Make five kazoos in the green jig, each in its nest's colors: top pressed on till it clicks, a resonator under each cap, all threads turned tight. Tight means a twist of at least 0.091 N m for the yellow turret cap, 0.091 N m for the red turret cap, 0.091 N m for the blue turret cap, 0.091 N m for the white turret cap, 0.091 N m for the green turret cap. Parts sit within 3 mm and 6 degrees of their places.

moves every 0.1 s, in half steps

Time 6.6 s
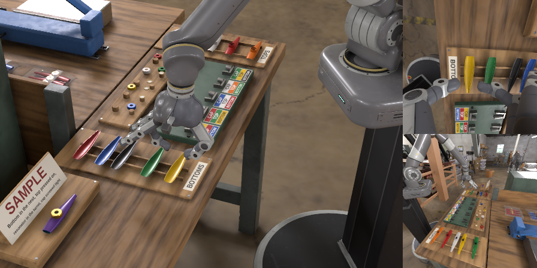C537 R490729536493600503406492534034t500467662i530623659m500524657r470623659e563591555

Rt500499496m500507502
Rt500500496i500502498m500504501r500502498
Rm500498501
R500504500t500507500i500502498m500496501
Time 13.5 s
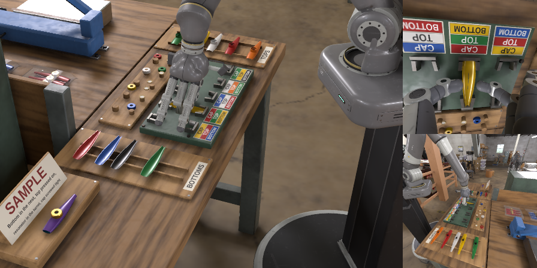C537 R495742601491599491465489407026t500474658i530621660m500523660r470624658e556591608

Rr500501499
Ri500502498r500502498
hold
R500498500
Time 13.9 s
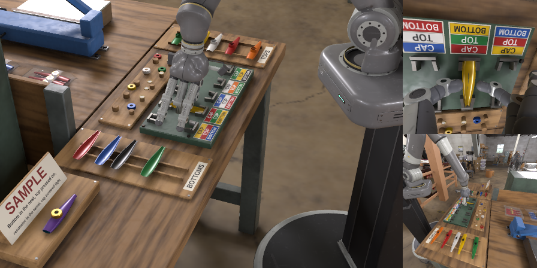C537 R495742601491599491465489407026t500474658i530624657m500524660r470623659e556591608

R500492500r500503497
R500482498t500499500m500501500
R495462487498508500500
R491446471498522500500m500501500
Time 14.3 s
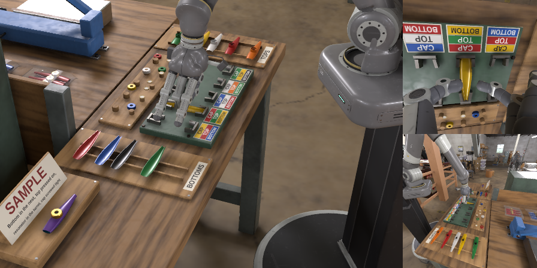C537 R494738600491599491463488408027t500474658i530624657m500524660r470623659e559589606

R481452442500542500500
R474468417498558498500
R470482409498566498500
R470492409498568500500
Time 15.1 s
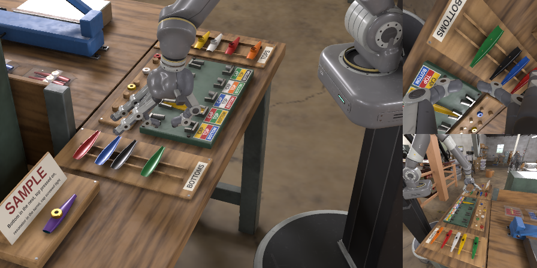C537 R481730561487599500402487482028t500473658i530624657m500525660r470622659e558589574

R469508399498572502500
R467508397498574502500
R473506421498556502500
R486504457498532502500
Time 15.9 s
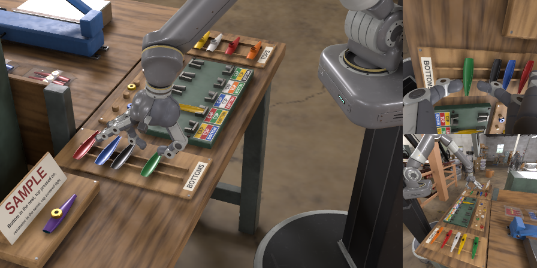C537 R475732541487599504406486532028t500473658i530624657m500525660r470622659e556597553

hold
hold
R500512502
R500524504500502500500
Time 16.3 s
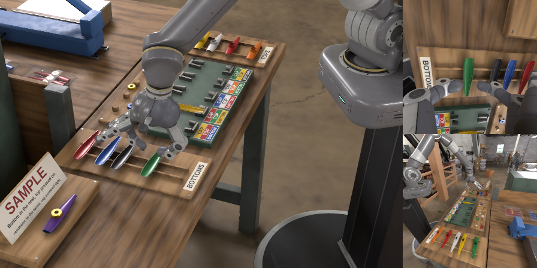C537 R475733542487599504406486532028t500473658i530624657m500525660r470622659e555598553

R501534506500504500500
R501538506500504500500
R502534504
R500528500
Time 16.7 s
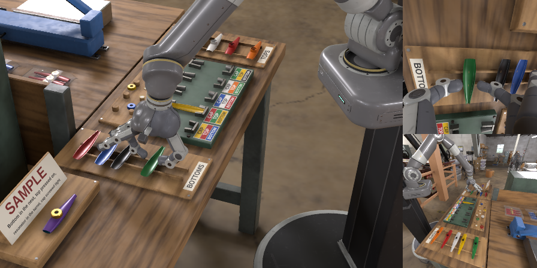C537 R475741543487599505407487534028t500473658i530624657m500525660r470622659e552601551

R500518500
R500508500
hold
hold
Rt500505500m500496500r500502498
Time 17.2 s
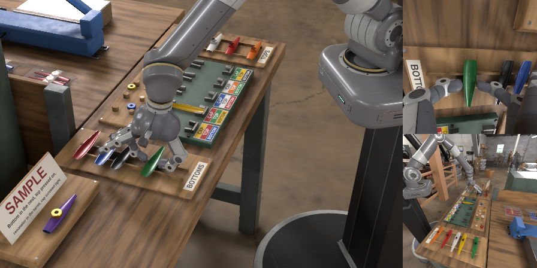C537 R475743543487599505407487534028t500473658i530624657m500525660r470622659e550603551

R500500500m500495500
Rt500505500m500495500
Rt500504500m500495500
Rm500495500
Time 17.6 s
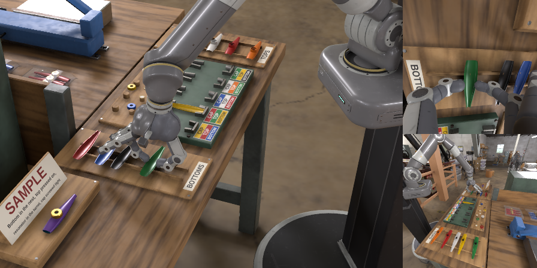C537 R475743542487599505407486534018t500478658i530624657m500519660r470621660e550603551

Rt500498500m500499500
Rt500500499i500497503m500497498r500501499
Ri500494505r500499501
Rt500502499i500494505m500496498r500498502
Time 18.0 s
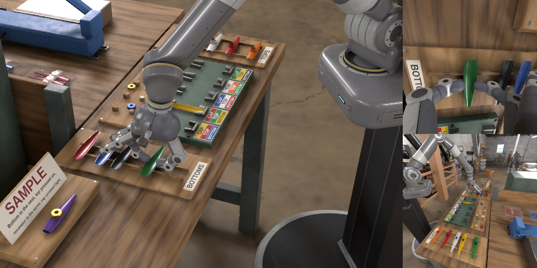C537 R475743542487599505407486534017t500478658i530620661m500518660r470620661e550603551

Ri500495504r500498502
Ri500495504r500498502
Ri500495504
hold
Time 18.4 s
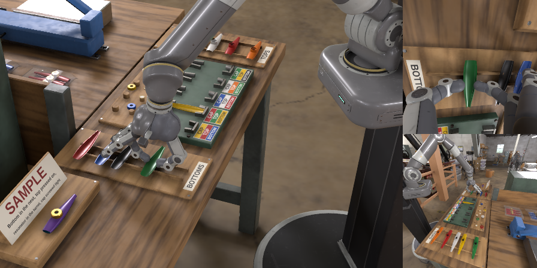C537 R475743542487599505407486534017t500478658i530615665m500518660r470617663e550603551

R500498500
R500492500
R502482502r500499501
R505462513500496500500
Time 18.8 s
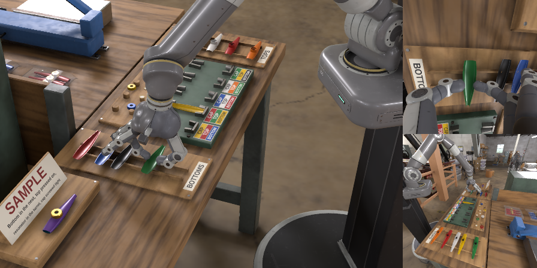C537 R475740543487599505407486534016t500478658i530613666m500517660r470617664e552601551

R509444529502486500500
R522446562502472500500
R531460593500458500500
R538478614500448498500
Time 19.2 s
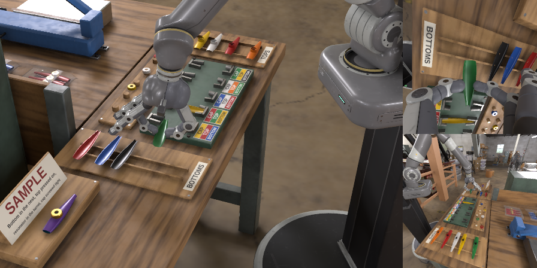C537 R480730559486599502401485509016t500478658i530613666m500517660r470616664e558591563

R539492618502446498500
R540500612502448498500
R538500608502448498500
R536500608502450498500
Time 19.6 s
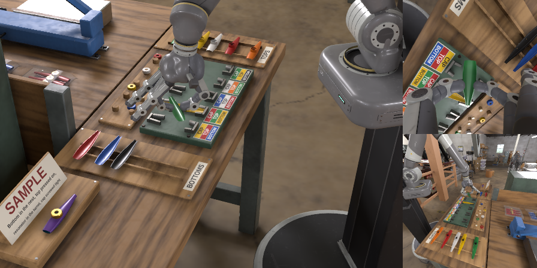C537 R489729584486599498406486468016t500478658i530613666m500517660r470616664e562585583

R534500606502452498500
R535500604502452500500
R535502604502452500500
R536504604502452498500
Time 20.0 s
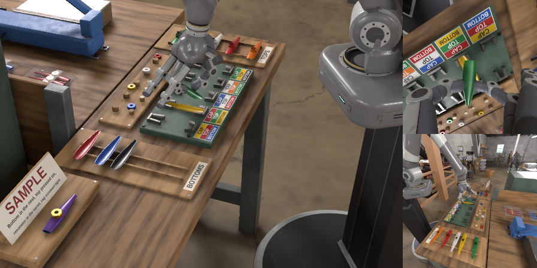C537 R497729607488599494424487436016t500478658i530613666m500517660r470616664e566584599

R536510606502452500500
R536516608502450500500
R536518608502450500500
R535518602502454500500
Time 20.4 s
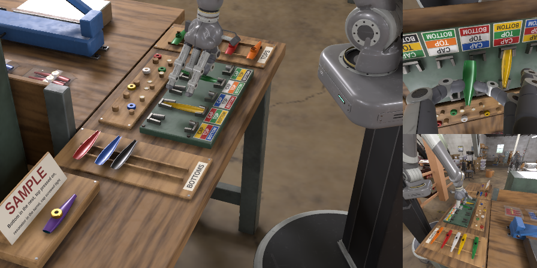C537 R505733630490599491454487412016t500478658i530613666m500517660r470616664e569586615

R525514573502466500500
R512508539502482500500
R505504514502492500500
hold
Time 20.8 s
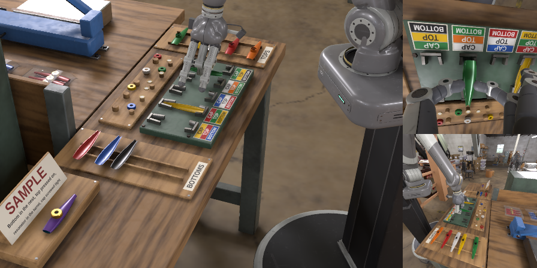C537 R508735638491599490466488407016t500478658i530613666m500517660r470616664e570588622

hold
hold
hold
R500510500
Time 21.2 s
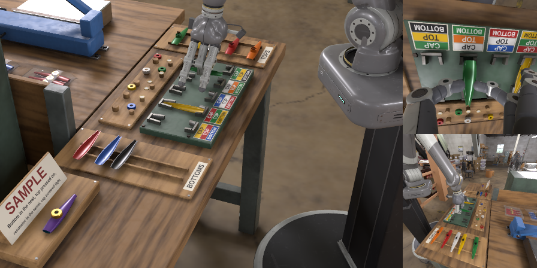C537 R508735638491599491466488407016t500478658i530613666m500517660r470616664e570588622

R500524500
R500530500
R500530500
R500520500
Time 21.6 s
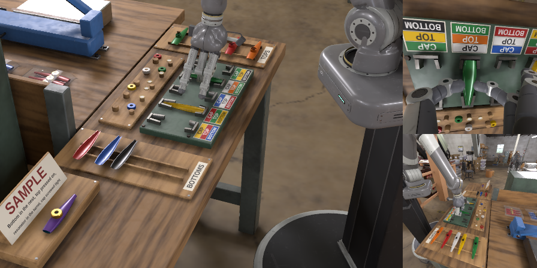C537 R508741639491599490466488407016t500478658i530613666m500517660r470616664e567591625

R500510500m500498499
R500504500t500501500m500499500
Rt500499500m500501500
Rt500497500m500502500
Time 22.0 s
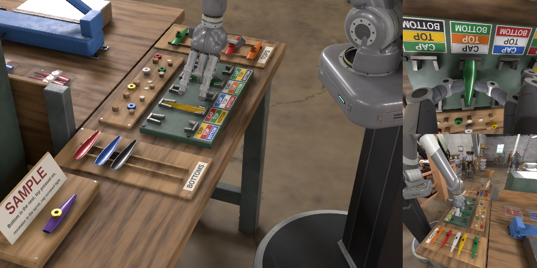C537 R508742639491599491466488407017t500478658i530613666m500518660r470616664e566591625

Rt500496500m500504500
Ri500504497m500505500r500503498
Ri500508494m500504500r500506495
Ri500509493
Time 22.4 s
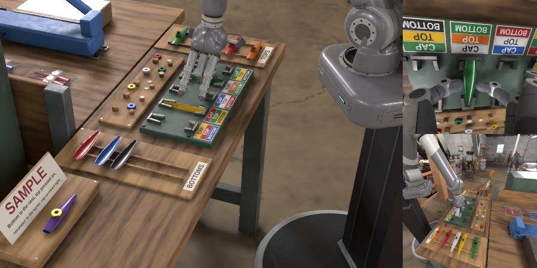C537 R508742639491599491466488407025t500475658i530619662m500522660r470619662e566591625

Ri500507494r500505495
Rm500501500r500504496
Ri500503497r500504496
Rr500505496
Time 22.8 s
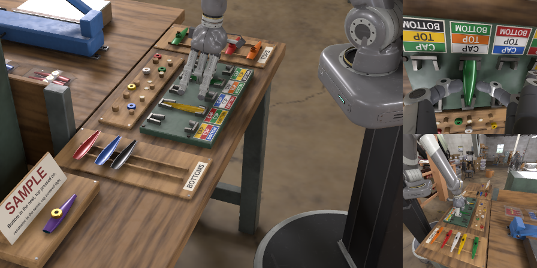C537 R508742639491599491466488407026t500474658i530622659m500523660r470620661e566591625

Ri500503497
Ri500504496r500504496
hold
R500498500r500501499
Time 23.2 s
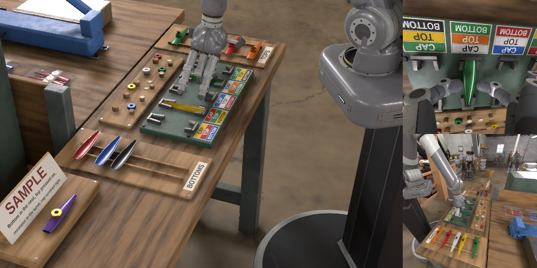C537 R508742639491599491466488407026t500474658i530622659m500524660r470624657e566591625

R500492500
R500482498t500499500m500502500
R495462489500506500500
R484446474500514500500m500501500
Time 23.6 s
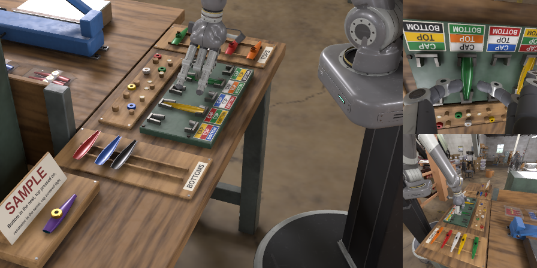C537 R507736637490599491463488408028t500473658i530622659m500525660r470625657e568589623

R467450443498530500500
R452464413498544500500
R443482400498550498500
R441496396498552498500
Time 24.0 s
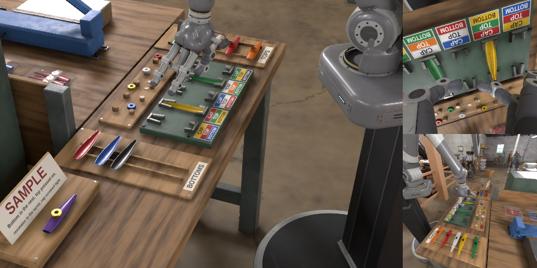C537 R496729618489599493434488426029t500473658i530622659m500525660r470625657e567585609

R439500396498554500500
R439500396498554500500
R443500396498552500500
R441500398498552500500
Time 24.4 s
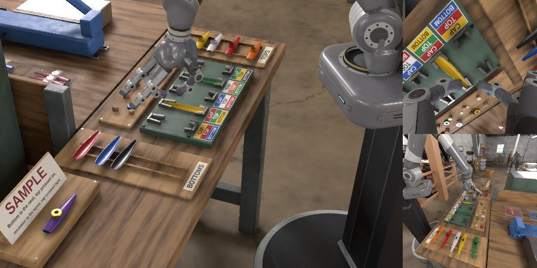C537 R483729595488599497410488459029t500473658i530622659m500525660r470625657e559587594

R439500396498554502500
R436500390498556502500
R436504386498558502500
R436508388498558502500
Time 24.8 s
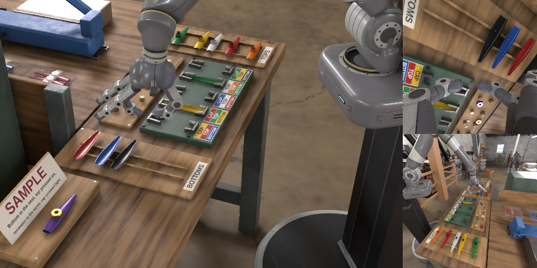C537 R469730571487599502401487502029t500473658i530622659m500525660r470625657e551593575

R438508392498556502500
R443508400500552502500
R455508419500540502500
R472504451500524504500
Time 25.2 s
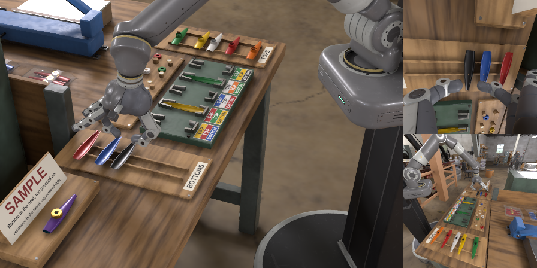C537 R457732551488599506408487536029t500473658i530622659m500525660r470625657e545604557

R486500479498512504500
hold
hold
hold
hold
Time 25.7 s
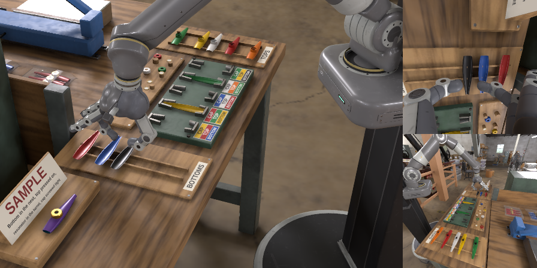C537 R456732549487599505409486539029t500473658i530622659m500525660r470625657e545605555

hold
R500512500500498500500
R500524500
R498534500500498500500
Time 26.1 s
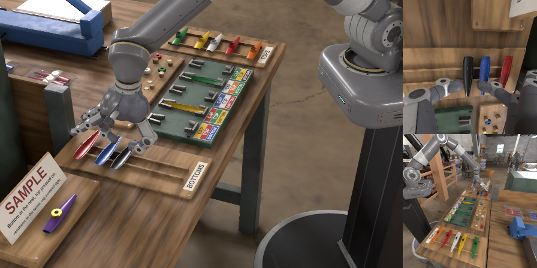C537 R456734549487599505409486538029t500473658i530622659m500525660r470625657e544607555

R498540498500496500500
R500536500
R500528502
R502516500
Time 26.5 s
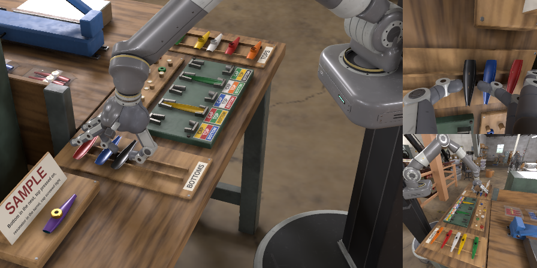C537 R456743549487599505408486536029t500473658i530622659m500525660r470625657e541610554

R500508500
hold
R500500500
Rt500505500i500503497m500496500
Rm500495500
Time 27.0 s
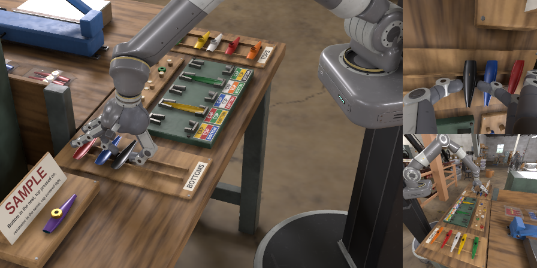C537 R456743549487599505408486536027t500474658i530622660m500524660r470625657e540611554

Rt500505500m500495500
Rt500503500m500495500
Rt500503500m500495500
Rt500503500m500498500
